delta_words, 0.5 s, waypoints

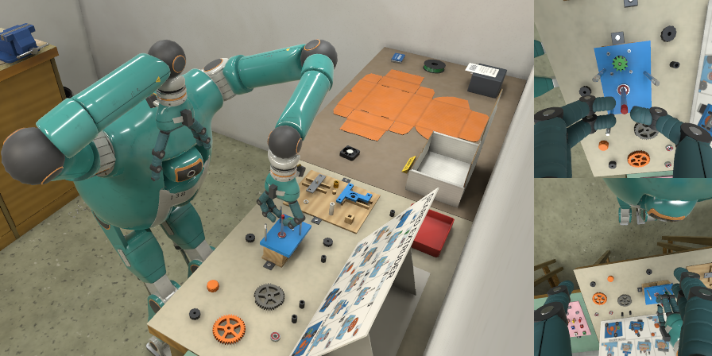R -189 636 842, 0 100 0, 61 0 79, 126, tips 0 -75 146, 12 74 147, -12 74 147. L 38 825 831, -2 100 -3, 75 -1 -66, 16, tips 0 17 130, 12 -16 131, -12 -15 130. Base. Camera 1783, 0 64 77, 100 -1 0

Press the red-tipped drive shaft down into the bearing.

L left 5 up 20 away 10 tipaway 1 tipright 1 close 1t500500500i500501500m500500500 B500500500
